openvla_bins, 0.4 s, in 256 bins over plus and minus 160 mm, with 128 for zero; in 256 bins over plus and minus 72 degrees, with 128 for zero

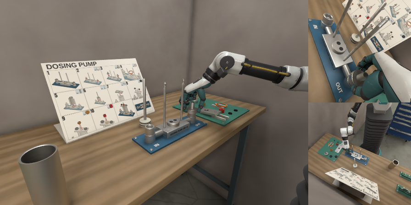R 161 28 664, 1 95 33, -97 -7 23, 36, tips 15 21 124, 24 71 125, 6 73 126, -10 40 60, -21 39 55. Base. Camera 1133, -1 -95 -33

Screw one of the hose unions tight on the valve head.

128 128 129 129 202 154 56 129 132 126 128 125 127 128 126 127 128 128 127 127 129 126 128 128 128
